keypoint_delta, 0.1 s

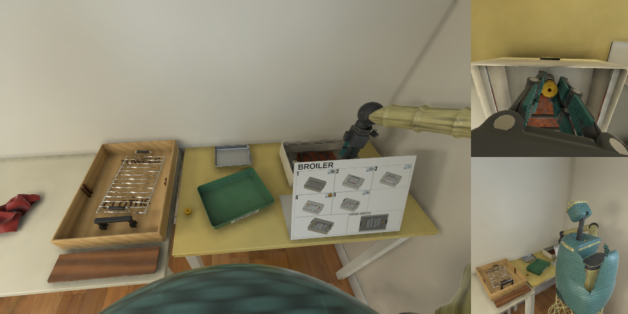R 511 685 646, 0 100 -1, -19 -1 -98, 24. Base. Head -4 47. Camera 764, 0 73 68, 100 0 0

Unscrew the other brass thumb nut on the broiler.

R499500500482499495521500506 B500500500 E500501
